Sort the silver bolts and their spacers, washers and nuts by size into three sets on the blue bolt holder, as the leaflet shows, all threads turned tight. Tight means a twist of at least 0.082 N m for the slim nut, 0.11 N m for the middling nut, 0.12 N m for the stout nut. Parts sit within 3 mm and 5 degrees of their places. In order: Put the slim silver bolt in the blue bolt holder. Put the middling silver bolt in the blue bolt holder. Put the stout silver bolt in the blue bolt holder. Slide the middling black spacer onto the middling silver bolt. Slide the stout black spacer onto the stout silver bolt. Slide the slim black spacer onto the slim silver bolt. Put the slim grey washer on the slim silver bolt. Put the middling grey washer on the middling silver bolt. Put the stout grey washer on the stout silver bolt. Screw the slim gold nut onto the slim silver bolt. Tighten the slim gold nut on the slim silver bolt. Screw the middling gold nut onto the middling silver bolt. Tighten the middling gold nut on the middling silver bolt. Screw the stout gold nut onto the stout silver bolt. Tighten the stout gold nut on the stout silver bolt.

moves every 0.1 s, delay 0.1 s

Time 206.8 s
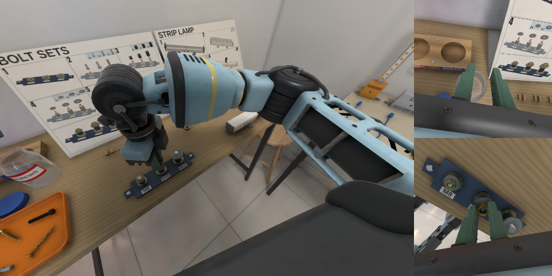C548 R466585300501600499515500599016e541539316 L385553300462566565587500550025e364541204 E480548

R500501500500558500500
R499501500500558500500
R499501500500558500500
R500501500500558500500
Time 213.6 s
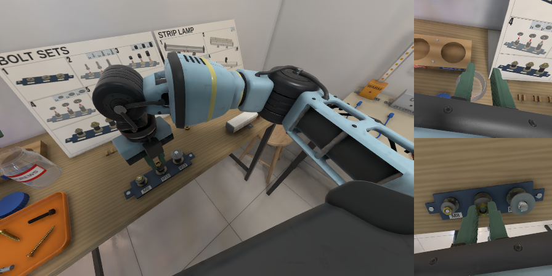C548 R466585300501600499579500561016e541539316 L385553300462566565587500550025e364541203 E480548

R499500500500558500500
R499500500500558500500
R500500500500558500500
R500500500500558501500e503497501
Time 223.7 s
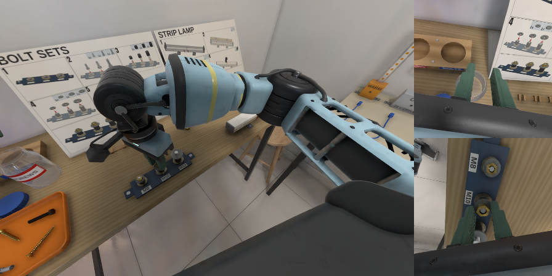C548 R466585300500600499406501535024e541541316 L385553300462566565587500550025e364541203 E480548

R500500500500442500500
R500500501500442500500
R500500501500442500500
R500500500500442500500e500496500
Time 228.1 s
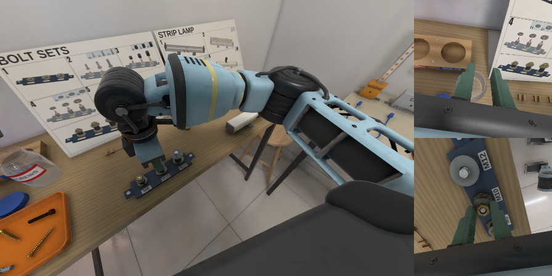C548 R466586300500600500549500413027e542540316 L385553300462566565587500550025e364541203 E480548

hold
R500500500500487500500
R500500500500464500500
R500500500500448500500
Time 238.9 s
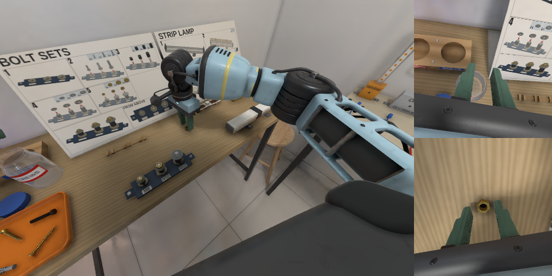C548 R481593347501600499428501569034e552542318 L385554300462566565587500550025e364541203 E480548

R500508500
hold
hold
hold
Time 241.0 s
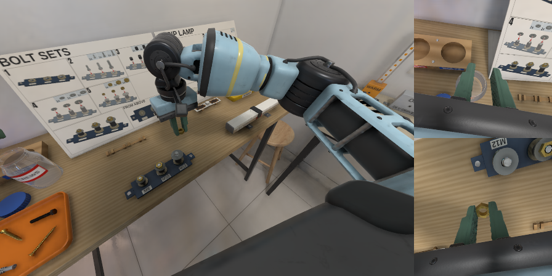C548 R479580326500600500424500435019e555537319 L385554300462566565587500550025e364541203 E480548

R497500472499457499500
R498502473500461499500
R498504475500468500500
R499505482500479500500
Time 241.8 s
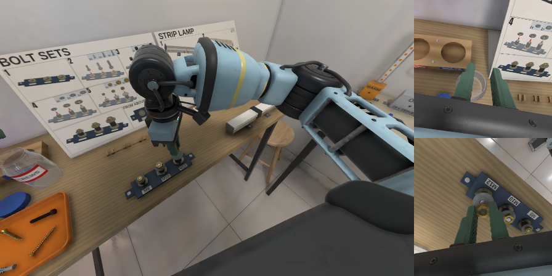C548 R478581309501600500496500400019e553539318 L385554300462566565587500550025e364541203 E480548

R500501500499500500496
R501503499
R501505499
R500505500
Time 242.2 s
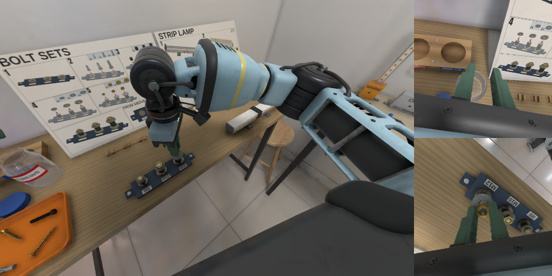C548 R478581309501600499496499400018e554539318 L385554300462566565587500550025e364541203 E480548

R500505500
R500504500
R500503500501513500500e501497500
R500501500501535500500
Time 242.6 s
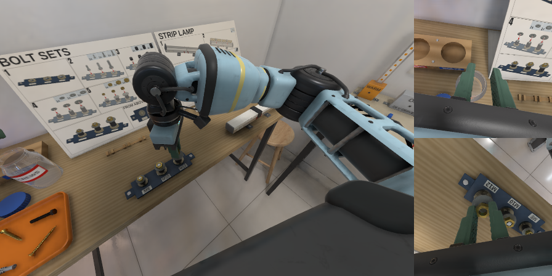C548 R478583309501600499494499400018e554540319 L385554300462566565587500550025e364541203 E480548

R500501500500550500500
R500501500499555500500
R500501500500555500500
R500501499500555500500
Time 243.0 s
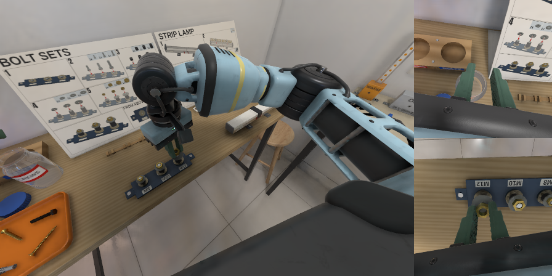C548 R478584309501600499428500430018e554540319 L385554300462566565587500550025e364541203 E480548

R500501499500555500500
R500501499500555500500e500497500
R500501499500555500500
R500501500499555500500
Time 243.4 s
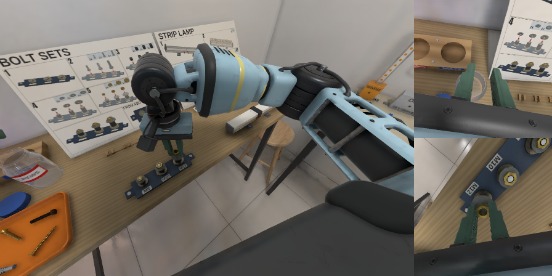C548 R478584309501600500400501506018e554539318 L385554300462566565587500550025e364541203 E480548

R500501500499555500500
R500501499500555500500
R500501499500555500500
R500501499499555500500e500496500
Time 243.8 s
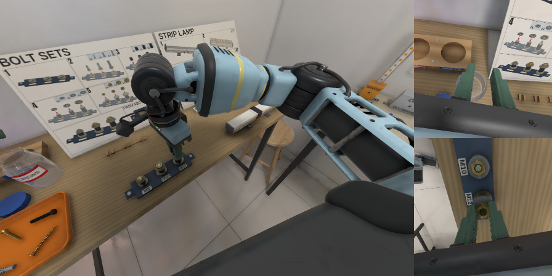C548 R478584309501600500437501577018e554539318 L385554300462566565587500550025e364541203 E480548

R500501500499555500500
R500501500499555500500
R500500500500556500500
R500500500500555500500
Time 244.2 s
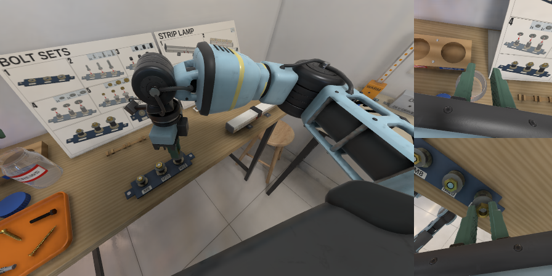C548 R478583309501600499514501599018e554538318 L385554300462566565587500550025e364541203 E480548

R500500500500555500500
R500500500500555500500
R500500500500555500500
R500500500499555500500e502495500
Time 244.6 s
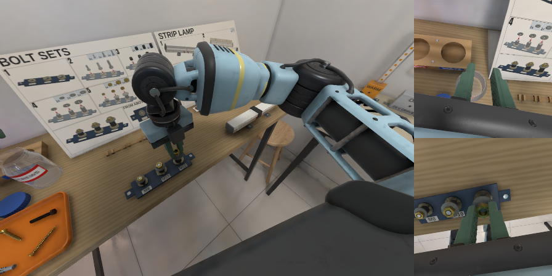C548 R478584309501600499583500556018e554537318 L385554300462566565587500550025e364541203 E480548

R500500500499555500500
R500500499500555500500
R500500499500555500500
R500499499500555500500
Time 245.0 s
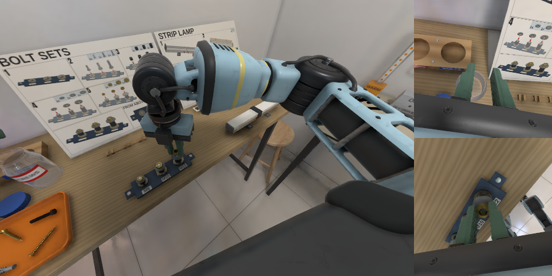C548 R478584309500600500597499477018e554536318 L385554300462566565587500550025e364541203 E480548

R500499500499555500500
R500499500499555500500
R500499499500543500500
R500499499500521500500
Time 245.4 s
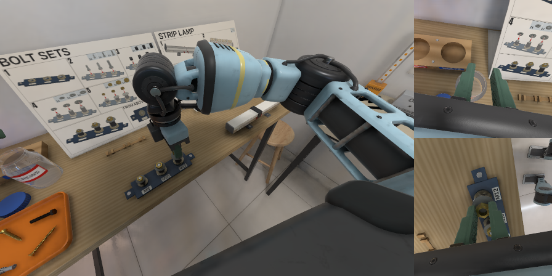C548 R478584309501600499550499414018e554535318 L385554300462566565587500550025e364541203 E480548

hold
hold
R500500500500500500510
R500500500500500500508
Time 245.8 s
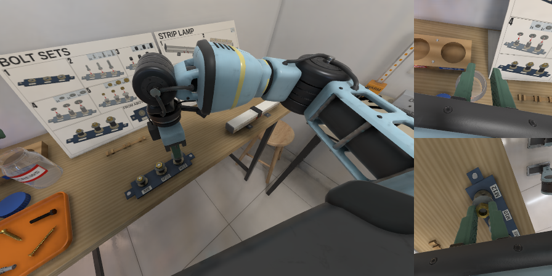C548 R478583309501600500541499409018e554535318 L385554300462566565587500550025e364541203 E480548

hold
hold
R500500500500496500500
R500499499500476500500
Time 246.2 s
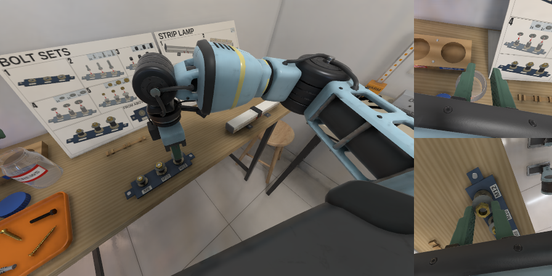C548 R478583309501600500542499409026e554535318 L385554300462566565587500550025e364541203 E480548

R500499499500454500500e500500500
R500500500500444500500
R500500500500442500500
R500500500500442500500
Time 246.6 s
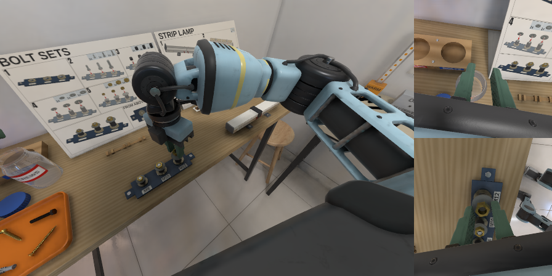C548 R478583309500600499589499455026e554535318 L385554300462566565587500550025e364541203 E480548

R500500500500443500500
R500500500500442500500
R500500500500442500500
R500500500500442500500e501498500
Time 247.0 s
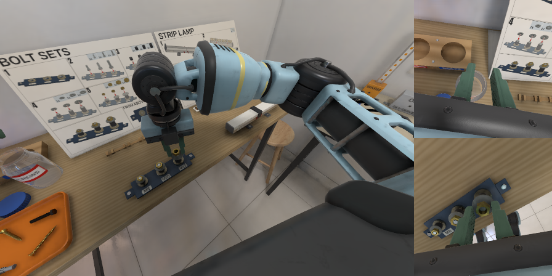C548 R478583309501600499592500540026e554537319 L385554300462566565587500550025e364541203 E480548

R500500500500442500500
R500500501501442500500
R500500500500443500500
R500500500500442500500
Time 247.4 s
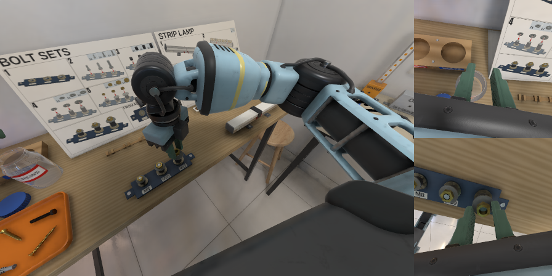C548 R478583309501600500529500596026e554537318 L385554300462566565587500550025e364541203 E480548

R500500500500442500500
R500500500500442500500
R500500500500442500500
R500500500500442500500
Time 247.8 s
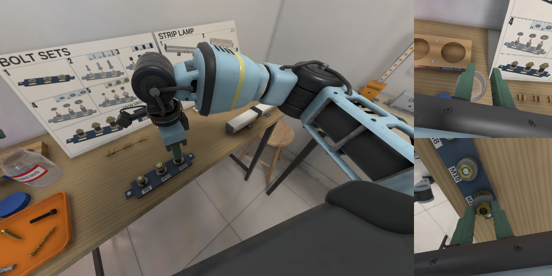C548 R478583309501600500445501583026e554538318 L385554300462566565587500550025e364541203 E480548

R500500500500443500500
R500500500500442500500
R500500500500442500500e500498500
R500500500500442500500
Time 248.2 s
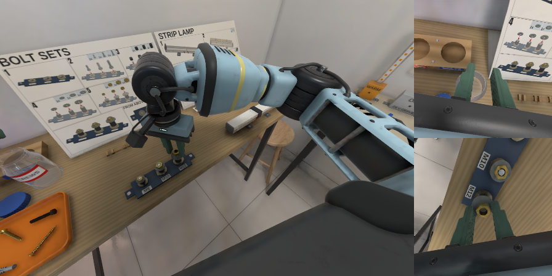C548 R478583309500600500401500511026e554539319 L385554300462566565587500550025e364541203 E480548

R500500500500443500500
R500500500500442499500
R500500500500446499500
R500500500500466500500
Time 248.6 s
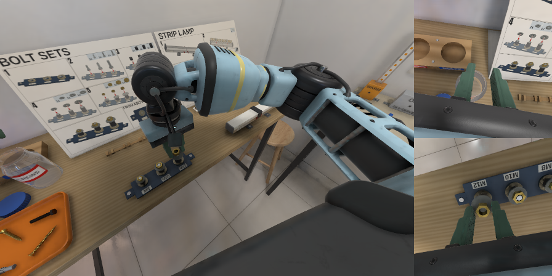C548 R478583309501600499427500432026e554539318 L385554300462566565587500550025e364541203 E480548

hold
hold
hold
R500500500500500500489
hold
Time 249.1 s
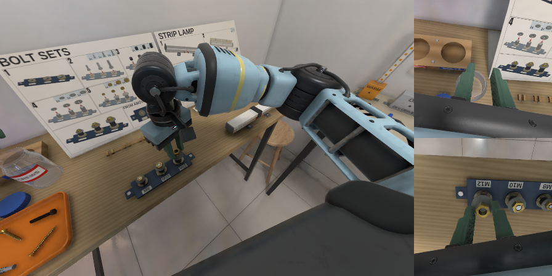C548 R478583309501600499441500419026e554540319 L385554300462566565587500550025e364541203 E480548

hold
hold
R500500500500513500500
R500500501500536500496
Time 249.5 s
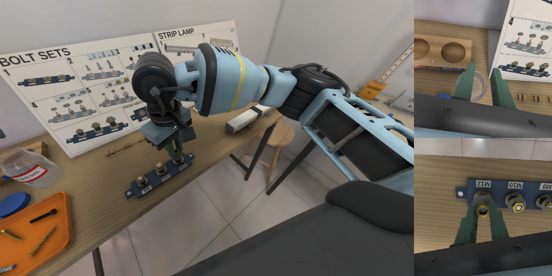C548 R478583309501600499442500419019e554540319 L385554300462566565587500550025e364541203 E480548

R499501501500552500500
R500501500500558500500e500497500
R500501500500558500500
R500501500500557500500
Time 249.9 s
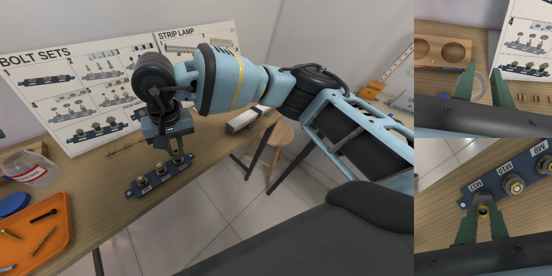C548 R478583309501600499403500474018e554539319 L385554300462566565587500550025e364541204 E480548

R500501500500557500500
R500501500500558500500
R500501500500558500500
R500501500499558500500e501496500
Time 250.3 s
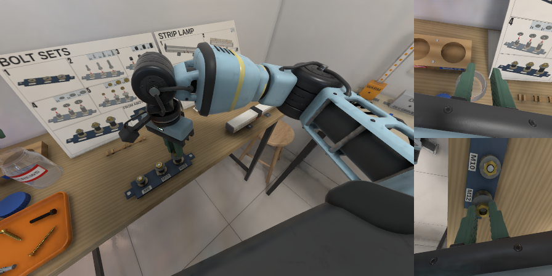C548 R478583309501600500418501557018e554539319 L385554300462566565587500550025e364541203 E480548

R500501500499558500500
R500500500500558500500
R500500500500557500500
R500500500500558500500
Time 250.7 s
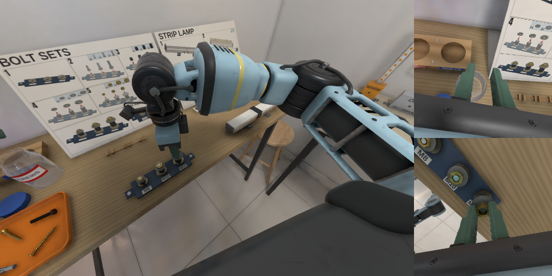C548 R478583309501600499491501600018e554538319 L385554300462566565587500550025e364541203 E480548

R500500500500558500500
R500500499500558500500
R500500499500558500500e500496500
R500500499500558500500
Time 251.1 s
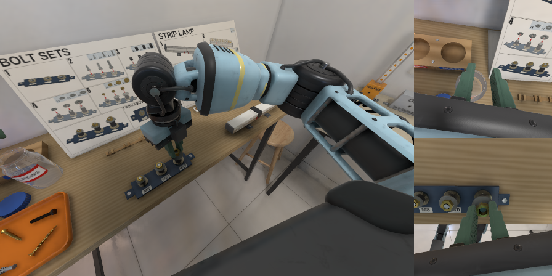C548 R478583309501600499570500571018e554538318 L385554300462566565587500550025e364541203 E480548

R500500500499558500500
R500500500499558500500
R499500500500557500500
R499500499500557500500
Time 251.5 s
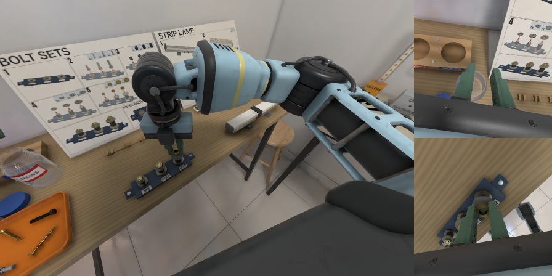C548 R478583309501600499600499491018e554536318 L385554300462566565587500550025e364541203 E480548

R499500499500558500500e502496500
R500500500500558500500
R500500500500545500500
R500500500500522500500
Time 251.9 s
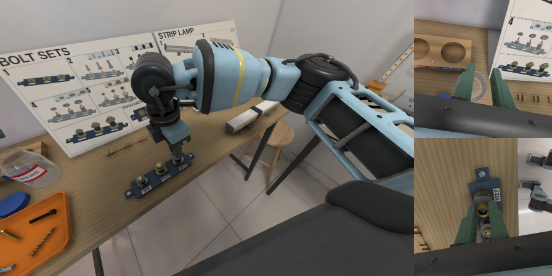C548 R478583309501600499558499419018e554535318 L385554300462566565587500550025e364541203 E480548

hold
hold
R500500500500500500510
R500500500500500500508
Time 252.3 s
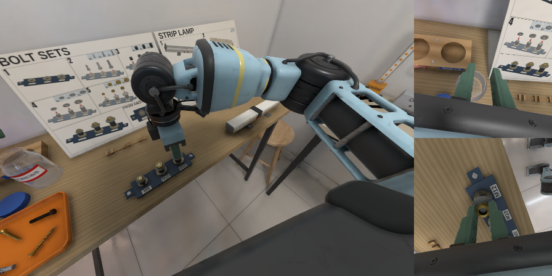C548 R478583309501600499541499409018e554535318 L385554300462566565587500550025e364541203 E480548

hold
hold
R500500500500496500500
R500500500500476500500
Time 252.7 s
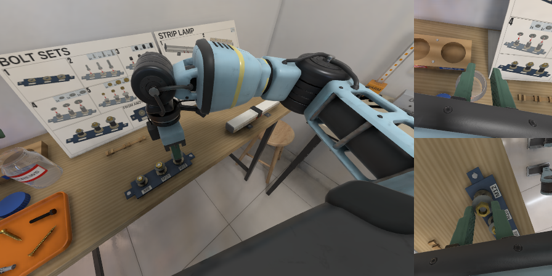C548 R478583309501600499541499409026e554535318 L385554300462566565587500550025e364541203 E480548

R500500500500454500500
R500500500499444500500
R500501500499442500500
R500500500500442500500e501500500
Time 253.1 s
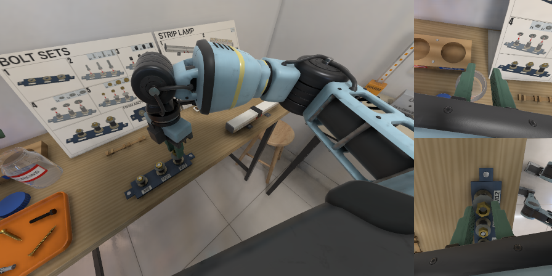C548 R478583309501600499584499446026e554536318 L385554300462566565587500550025e364541203 E480548

R500500500500442501500
R500500500500442501500
R500500500500442500500
R500500500500443500500
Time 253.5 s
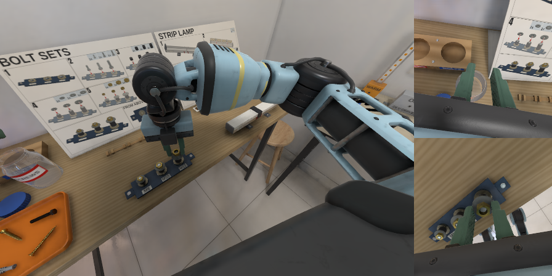C548 R478584309501600499595500530026e554537319 L385554300462566565587500550025e364541204 E480548

R500500500500442500500
R500500500500442500500
R500500500500442500500e500499500
R500500500500442501500
